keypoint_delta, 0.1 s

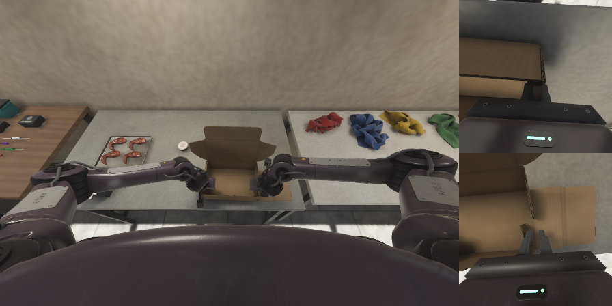R 141 685 255, 2 95 31, 100 0 -4, 14. L -117 731 283, 2 95 31, -100 0 5, 9. Base. Head 0 57. Camera 1555, 0 84 54, 100 0 0

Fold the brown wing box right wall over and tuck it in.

R524497494476499498505499510 L499510500504500501495500501 B500500500 E499500
